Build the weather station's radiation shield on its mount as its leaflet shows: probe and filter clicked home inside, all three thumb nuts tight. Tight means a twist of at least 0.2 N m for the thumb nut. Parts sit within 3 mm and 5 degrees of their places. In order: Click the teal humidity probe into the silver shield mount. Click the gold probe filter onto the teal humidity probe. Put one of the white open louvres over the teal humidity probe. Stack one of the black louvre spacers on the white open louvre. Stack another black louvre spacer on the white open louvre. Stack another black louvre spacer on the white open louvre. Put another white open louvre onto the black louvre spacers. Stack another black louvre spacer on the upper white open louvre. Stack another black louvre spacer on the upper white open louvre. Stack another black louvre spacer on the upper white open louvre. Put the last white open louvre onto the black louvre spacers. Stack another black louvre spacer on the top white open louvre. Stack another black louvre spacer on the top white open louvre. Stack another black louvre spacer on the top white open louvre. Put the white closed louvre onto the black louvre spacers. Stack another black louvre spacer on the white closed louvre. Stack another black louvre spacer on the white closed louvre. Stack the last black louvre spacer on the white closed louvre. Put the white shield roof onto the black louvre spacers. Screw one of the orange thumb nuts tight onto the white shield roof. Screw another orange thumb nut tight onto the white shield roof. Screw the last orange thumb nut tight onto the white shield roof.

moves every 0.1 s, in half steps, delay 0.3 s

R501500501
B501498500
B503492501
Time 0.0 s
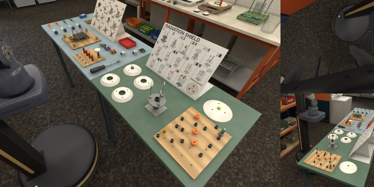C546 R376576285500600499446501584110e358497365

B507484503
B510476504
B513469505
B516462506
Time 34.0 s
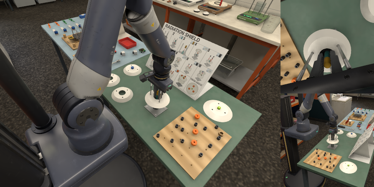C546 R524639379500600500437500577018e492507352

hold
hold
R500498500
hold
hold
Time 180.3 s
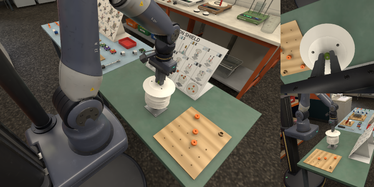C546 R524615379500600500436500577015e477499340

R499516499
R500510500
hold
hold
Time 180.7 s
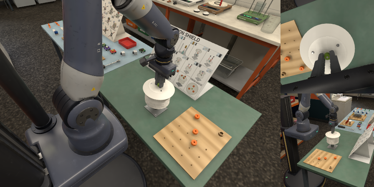C546 R524620379500600500436500577015e479500341

hold
R499498499500502500510
R499498499500502500509
hold
hold
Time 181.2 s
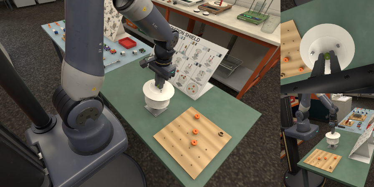C546 R524621379500600500436500577015e480500342

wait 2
R501482499
R507464496500498500512
R534456487500496500500
R567462478500492500500
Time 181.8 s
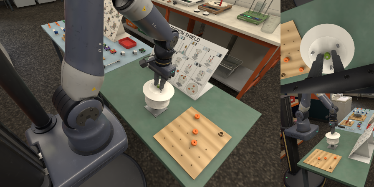C546 R524621379500600500437500578024e480500342

R590482471500490500500
R597502467500488500500
R593524468500486500500
R592544469499486499500
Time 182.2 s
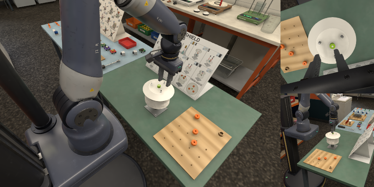C546 R531613376500600500434500575036e479500339

R584562470499486499500
R572572474501488499500
R566578474501488499500
R565580475499488499500
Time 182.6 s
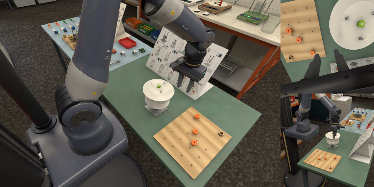C546 R552617369499600500427500569036e494505341

R557580479499488499500
R544572483501490499500
R524552488
R509534495
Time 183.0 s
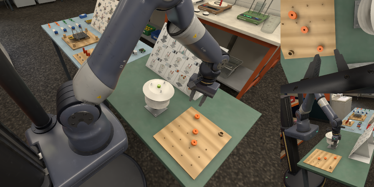C546 R567634364499600500421500561036e511516343

R500516500
hold
hold
hold
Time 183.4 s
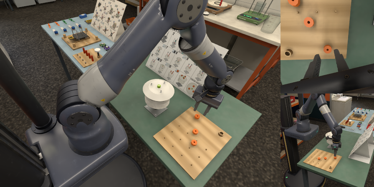C546 R574646361499600500418499558036e521525344

hold
hold
R496498498
hold
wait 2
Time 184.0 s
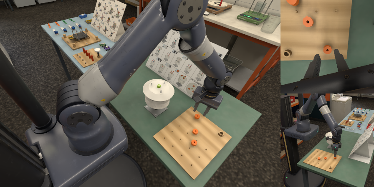C546 R574647361500600500419500558036e521525344

R499502499500494500500
R499508499500488500500
R499514499500480500500
R497518500500474500500
R497522500500476500500
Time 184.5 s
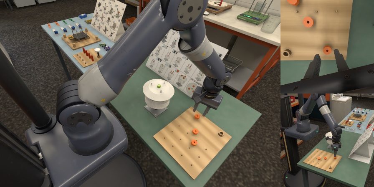C546 R574647361500600500417500555036e521525344

R499522499500484500500
R499522499500490500500
R499520499
R499512499
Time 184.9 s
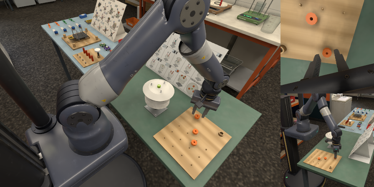C546 R574651361500600500409500541036e523527345

hold
hold
R499498499500500500464
hold
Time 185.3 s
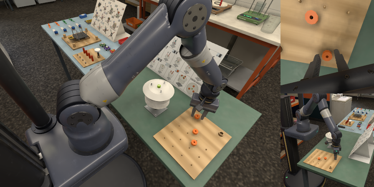C546 R574655361500600500408500538036e525530345

hold
hold
hold
hold
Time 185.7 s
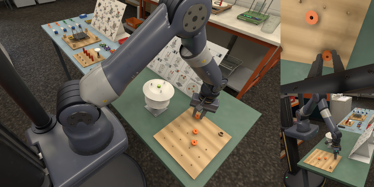C546 R574655361499600500408500538024e525530345

R499484499
R497466500
R491444503501492499500
R483430505500478500500
R467420512500454500500
R451422515500434500500
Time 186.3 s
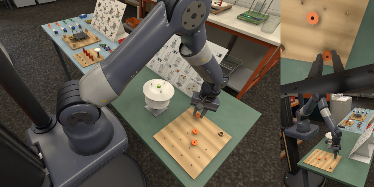C546 R573652361500600500408500538024e523528345

R444422519500424500500
R444422519501422501500
R444424519500422503500
R446426518500422500500
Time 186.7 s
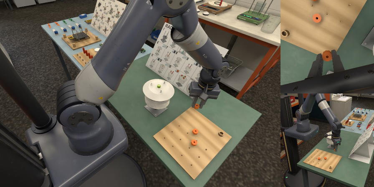C546 R567636364500600500400500507024e512517343

R448436521500422500500
R450450525501422501500
R439458535500422503500
R426464547499426501500
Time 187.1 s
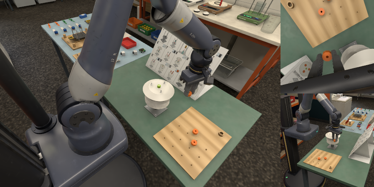C546 R555619368501600500414501449024e496506341

R428476551500432500500
R438490547501438501500
R455498534501454501500
R474500519501472501500
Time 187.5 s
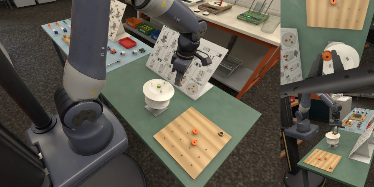C546 R541609376501600499456500410024e484501340

R488498508
hold
R500500500500500500500
hold
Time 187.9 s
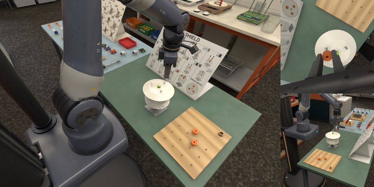C546 R531608384500600500490500400024e479500341

hold
hold
hold
hold
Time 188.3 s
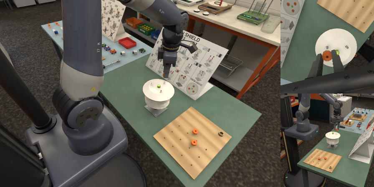C546 R531608385500600500491500400024e479500341

R503500497
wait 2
R499498499
hold
R499502499
R499512499
R499522499
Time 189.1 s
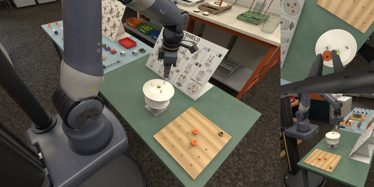C546 R531608385500600500491500400024e479500341

R499528499
R499526499
R500520497
R500516497501500499500
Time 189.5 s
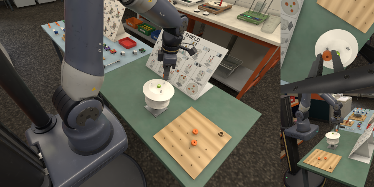C546 R531612385500600500491500400024e480500342

R500514500
R500514500
hold
hold
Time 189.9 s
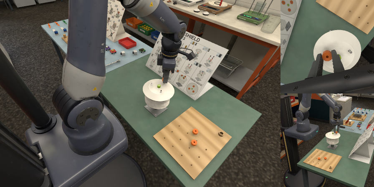C546 R531616384501600500491500400024e482501344

R499502499501544501500
R499502499501588501500
R499502499500606500500
R500502500500606500500
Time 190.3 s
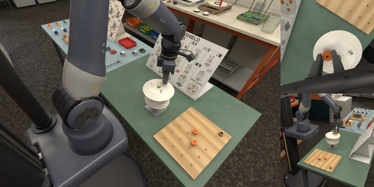C546 R531617384501600500488500401024e483502345

R500502500500606500500
R500502500500606500500
R500502500500606500500
R500502500500608500500
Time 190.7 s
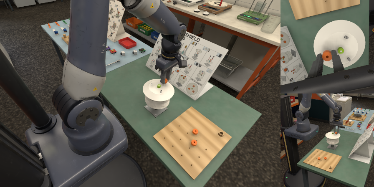C546 R531617384500600500421500439023e483502345

R500502500500606500500
R500502500500608500500
R500502500500606500500
R500502500500606500500
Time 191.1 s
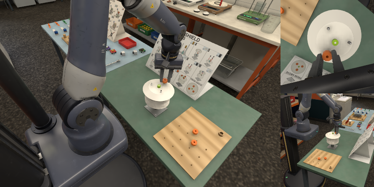C546 R531617384500600500401500513023e483502345

R500502500500606500500
R500502500500604500500
R500502500500608500500
R500502500500606500500
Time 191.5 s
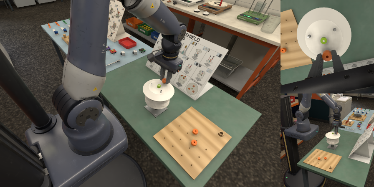C546 R531617384500600500440500580023e483502345

R500502500500606500500
R500502500500606500500
R500502500500608500500
R500502500500606500500
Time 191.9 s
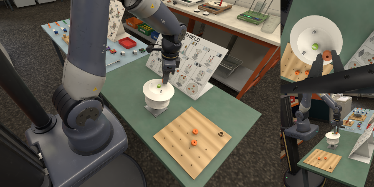C546 R531617384500600501515499599023e483502345

R500502500500608500500
R500502500500606500500
R499502499500608500500
R499502499499608501500
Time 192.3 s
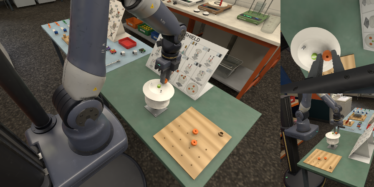C546 R531617385500600501581499559023e483502345

R499502499499608501500
R499502499500600500500
R499502499500562500500
hold
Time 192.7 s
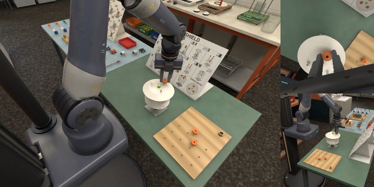C546 R531617385500600501598500482023e483502344

hold
hold
R500500500
hold
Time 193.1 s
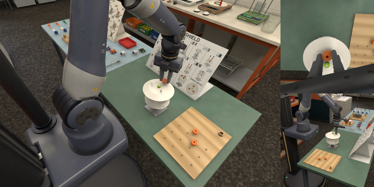C546 R531617385500600501585500448023e483502345

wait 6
R500500500500500500510
R500500500500500500507
hold
hold
hold
hold
R500498497500490500500
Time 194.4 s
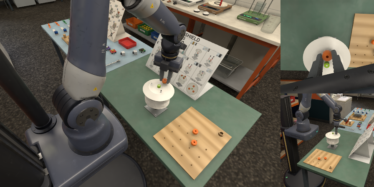C546 R531617385500600500585500447024e483502345

R500500497500450500500
R499502499500410500500
R499502499501394501500
R499500499501388501500
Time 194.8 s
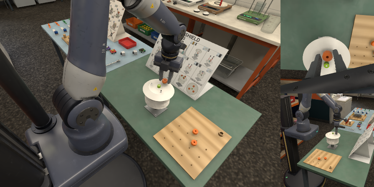C546 R531617385500600500587500450030e483502345

R500498497500390500500
R499498499500390500500
R499498499500390500500
R499500499500388500500
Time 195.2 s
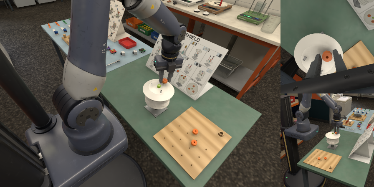C546 R531618385500600501595500533030e483502345

R500500497500390500500
R501498499500392500500
R501498499500390500500
R499498499500390500500
